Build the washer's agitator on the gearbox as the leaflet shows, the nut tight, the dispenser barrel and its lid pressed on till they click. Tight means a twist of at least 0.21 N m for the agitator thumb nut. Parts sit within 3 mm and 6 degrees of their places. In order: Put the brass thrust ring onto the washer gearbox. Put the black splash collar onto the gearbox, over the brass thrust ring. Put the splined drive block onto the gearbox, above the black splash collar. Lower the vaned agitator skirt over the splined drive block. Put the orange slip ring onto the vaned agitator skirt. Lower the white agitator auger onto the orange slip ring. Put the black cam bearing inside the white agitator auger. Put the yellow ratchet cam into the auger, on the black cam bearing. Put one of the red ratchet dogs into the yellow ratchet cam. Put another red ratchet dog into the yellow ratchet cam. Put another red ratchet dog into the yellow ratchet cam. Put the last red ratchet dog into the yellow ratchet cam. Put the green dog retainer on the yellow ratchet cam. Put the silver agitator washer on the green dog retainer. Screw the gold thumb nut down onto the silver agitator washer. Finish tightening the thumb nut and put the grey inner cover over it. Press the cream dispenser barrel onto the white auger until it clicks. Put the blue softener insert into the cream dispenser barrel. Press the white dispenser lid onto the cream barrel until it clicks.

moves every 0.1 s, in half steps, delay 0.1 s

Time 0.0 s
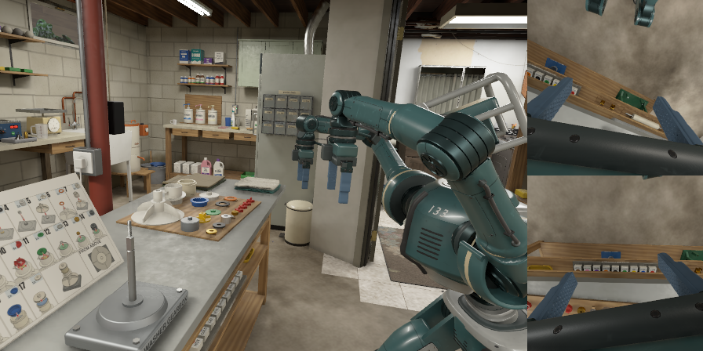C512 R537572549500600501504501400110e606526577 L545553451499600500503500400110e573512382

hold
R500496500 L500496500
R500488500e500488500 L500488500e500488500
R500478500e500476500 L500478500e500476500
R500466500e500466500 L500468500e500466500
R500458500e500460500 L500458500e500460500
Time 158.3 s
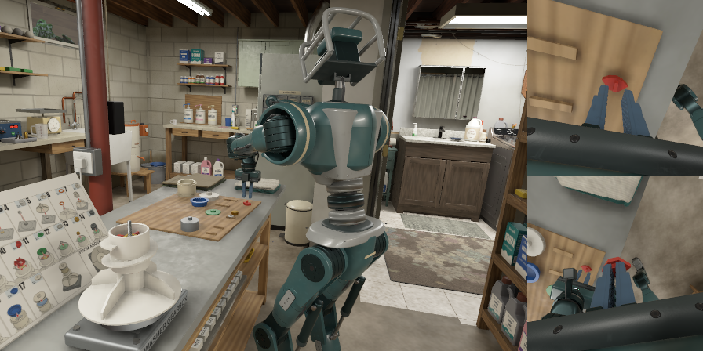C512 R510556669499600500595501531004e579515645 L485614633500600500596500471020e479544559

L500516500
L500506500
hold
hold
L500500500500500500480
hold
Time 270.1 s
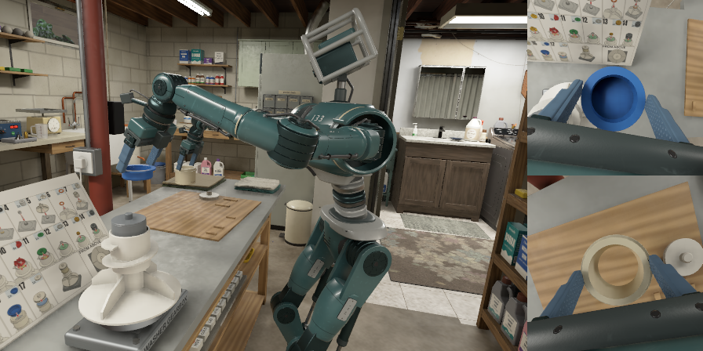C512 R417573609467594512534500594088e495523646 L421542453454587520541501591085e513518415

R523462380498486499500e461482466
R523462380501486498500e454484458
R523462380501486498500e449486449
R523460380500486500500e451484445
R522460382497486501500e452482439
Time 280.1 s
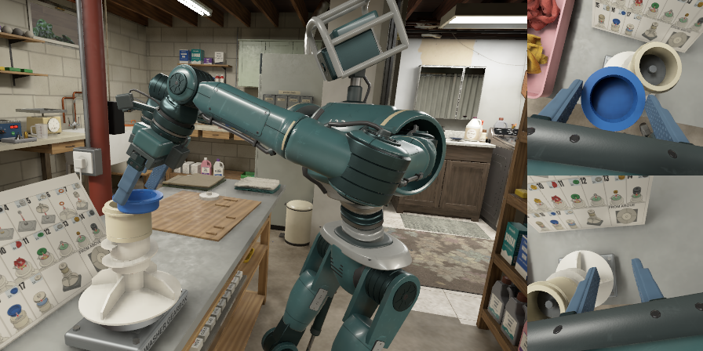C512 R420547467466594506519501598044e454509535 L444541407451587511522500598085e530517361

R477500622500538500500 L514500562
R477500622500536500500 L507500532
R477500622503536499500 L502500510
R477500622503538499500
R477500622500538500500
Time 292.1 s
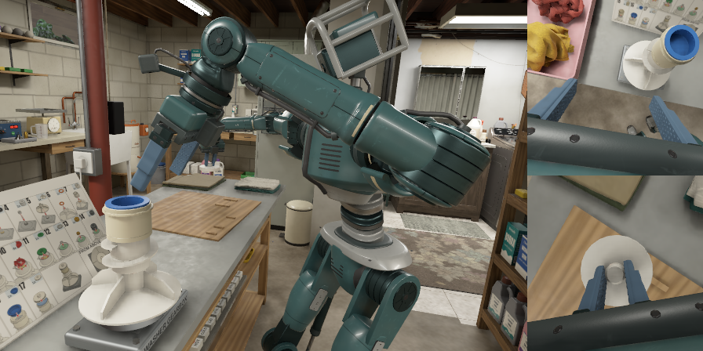C512 R436573654484594530589500546024e512521605 L459528376451587510522501598099e551514351

R501382465
R500392440
R499408420498498499500
R499432397498484499500
R499456382498468499500
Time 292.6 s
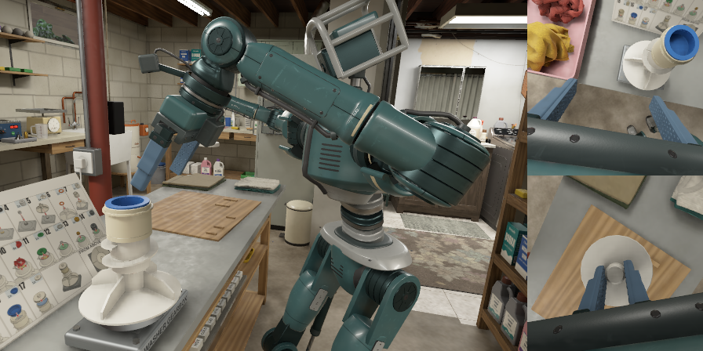C512 R437545637483594530586500550024e515519606 L459528376451587510522501598099e551513351

R501476374498466499500
R501492369498470499500
R501500365498474499500e497508501
R501504365496476498500
R501504365496476498500
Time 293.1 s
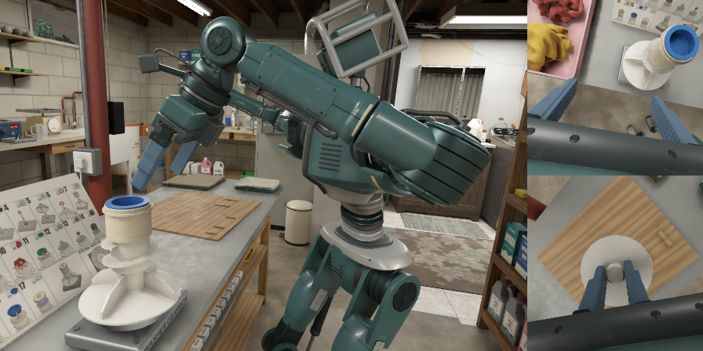C512 R438542603475594525570500571024e518519607 L459528376451587510522501598099e551513351

R502504363496476498500
R504504364496476498500
R504506364497476496500
R504504364499476497500
R504504364498476499500
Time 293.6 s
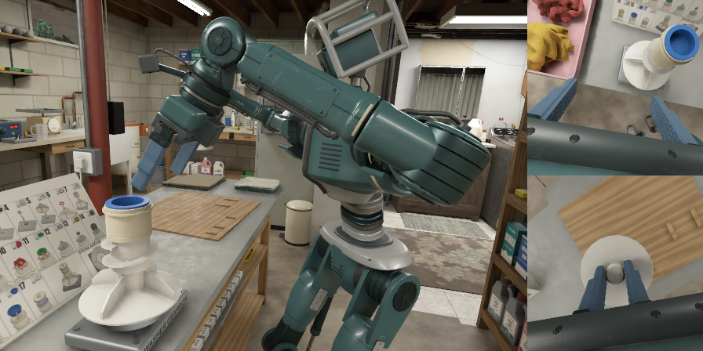C512 R439542563470594519552499586024e505519603 L459528376451587510522501598099e551513351

R505502367498476499500
R506502368499476497500
R504502368498476499500e408496447 Le502500501
R503502370498478499500
R505498369498478499500
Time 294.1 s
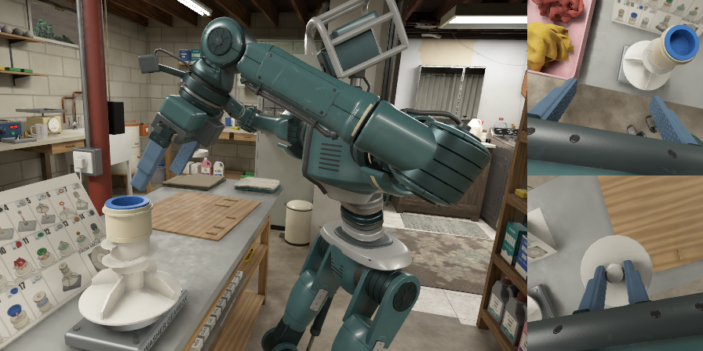C512 R440542527468594511532500595024e481519590 L459528376451587510522501598099e551513351

R505500369498476499500e420478421
R505500371500476500500e433456419
R506500372500478500500e443444412
R506500374500478500500e449454404
R505500371497478501500e454470398
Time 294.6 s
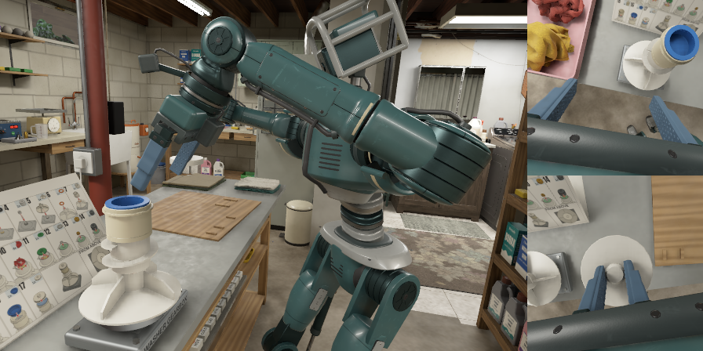C512 R442542496467594505513499599024e462508565 L459528376451587510522501598099e551513351

R503500370497478501500e459482391
R505500371500478500500e467486389
R505502371500476500500e477488387
R505502371497476501500
R505500371497478501500
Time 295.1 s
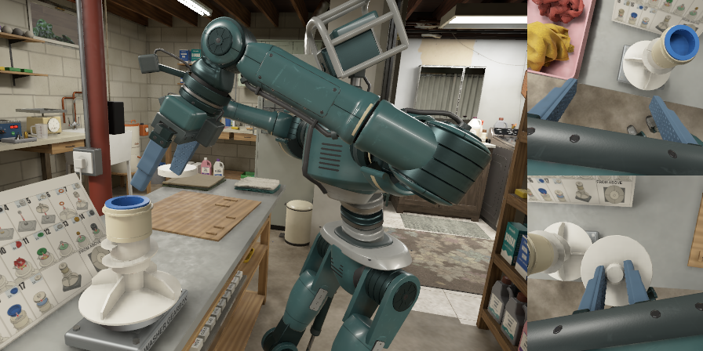C512 R444542460466594498492499600024e455504534 L459528376451587510522501598099e551513351

R504500373497478501500 L500500500
R504500377498478499500
R503500388498480499500
R502498408499484502500
R500498431499488502500
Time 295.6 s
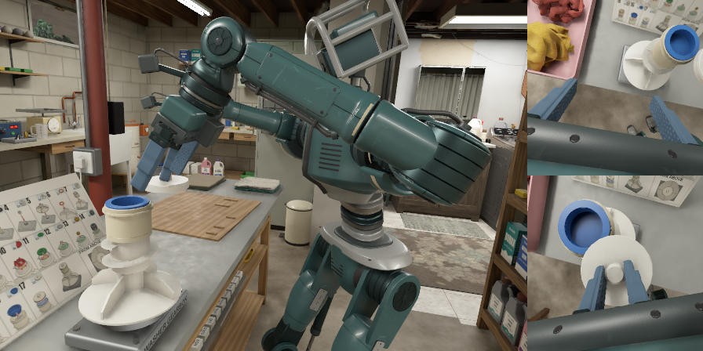C512 R445542429468594492474499596024e458503507 L459528376451587510522501598099e551513351

R498500463497492501500
hold
R497500501
hold
R498500499
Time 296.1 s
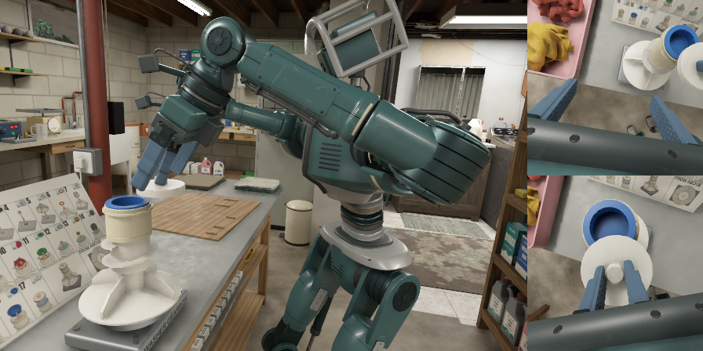C512 R445542424467594490470500595024e460504503 L459528376451587510522501598099e551513351

R480500495
R462502491
R452504485
R450504485
R452502488
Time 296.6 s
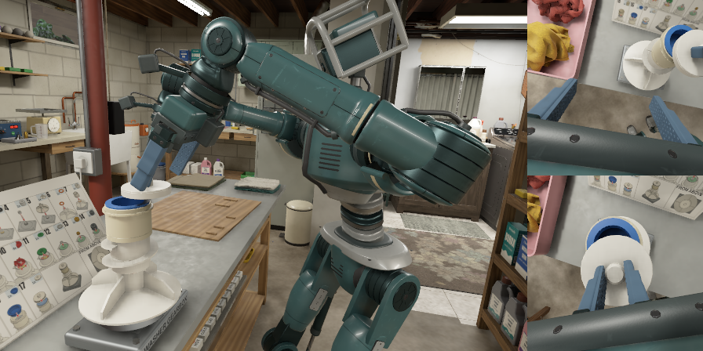C512 R435543421468594490470500596024e461505500 L459528376451587510522501598099e551513351

R459504489
R472508493
R488512497
R496516498
R500518500
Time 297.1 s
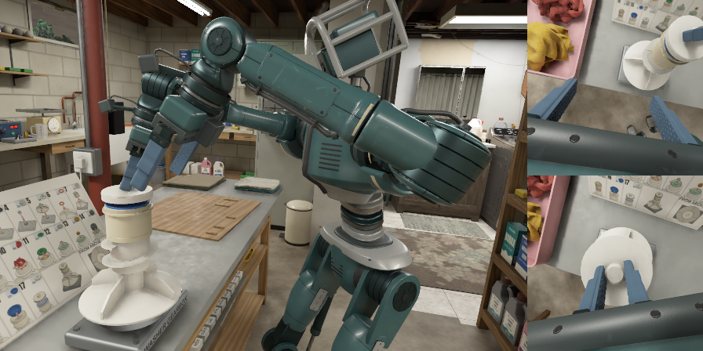C512 R429546419468594490470500595024e461507497 L459528376451587510522501598099e551513351

R500522500
R500522500
R502512501
hold
R500500500
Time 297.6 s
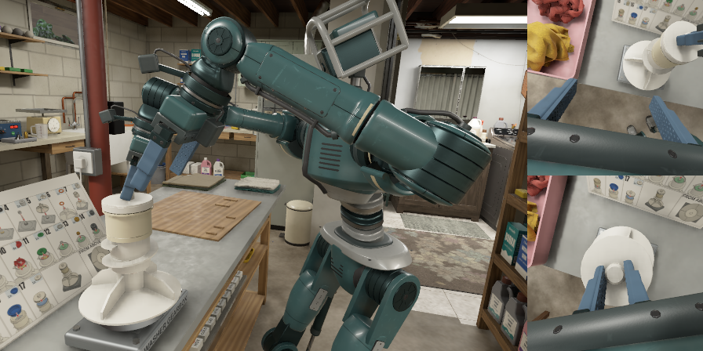C512 R429550419468594490470500596024e461508498 L459528376451587510522501598099e551513351

hold
R500502500
R500508500
R498516499
R498524499
R496530498
R496538498501500498500
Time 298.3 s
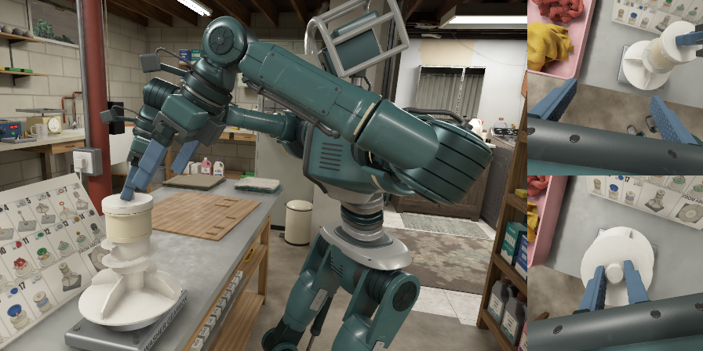C512 R429550419467594489470500596024e461509498 L459528376451586510522501598099e551513351

R494544499
R494544499 L495504497500500500500
hold
hold
hold
R496530500 L495502497
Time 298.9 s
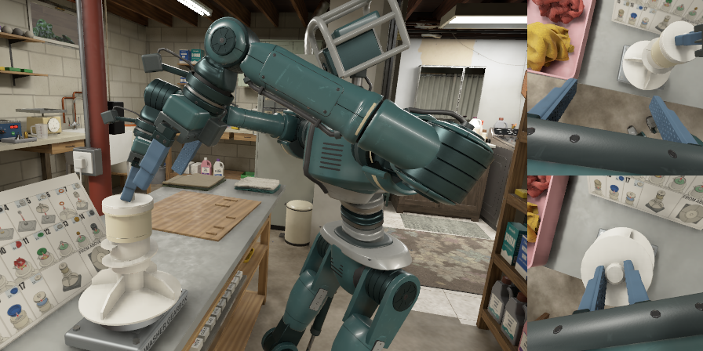C512 R429550419466593489470500596024e461509498 L460528376450586510522501598099e551513351

R496518500
R497508501
R500500500
R502494501
R502492501
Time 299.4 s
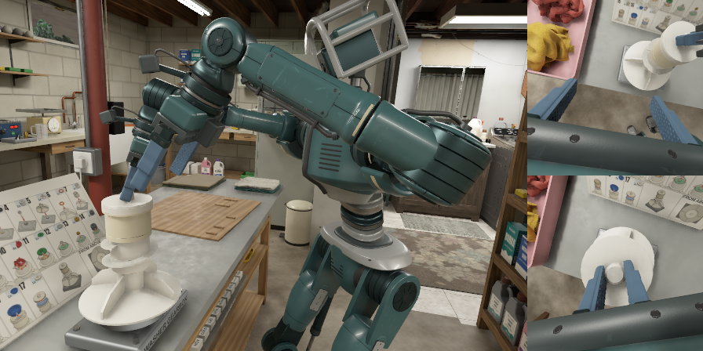C512 R429550419467594490470500596024e461509498 L459528376451586510522501598099e551513351

R502490501
hold
hold
R502498501
R500502500500500500520
R500504500
